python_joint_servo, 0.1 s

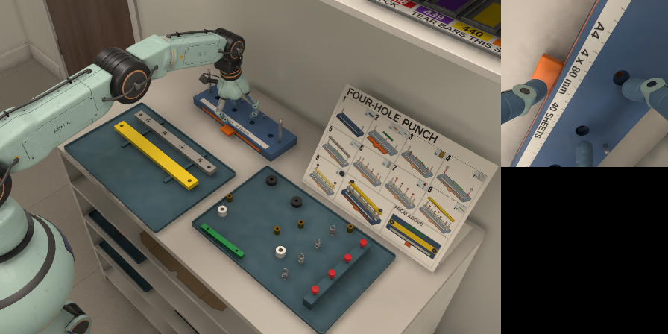R joints -3 75 31 -2 63 7, 730 31 58, 11 -2 -99, 99 -5 11, 76, tips 0 -46 146, 40 23 147, -40 23 146. Torso joints 319. Base. Camera -118 -868 1125, 49 48 -73, 70 -71 0
arm.servo_j([-0.051, 1.316, 0.548, -0.032, 1.096, 0.117])
arm.gripper.move(0.076)
arm.move_thumb(0.000, -0.046, 0.146)
arm.move_index(0.040, 0.023, 0.147)
arm.move_middle(-0.040, 0.023, 0.146)
torso.move(0.319)
base.move(0.000, 0.000, 0.000)

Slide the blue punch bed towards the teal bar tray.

arm.servo_j([-0.049, 1.324, 0.544, -0.031, 1.092, 0.115])
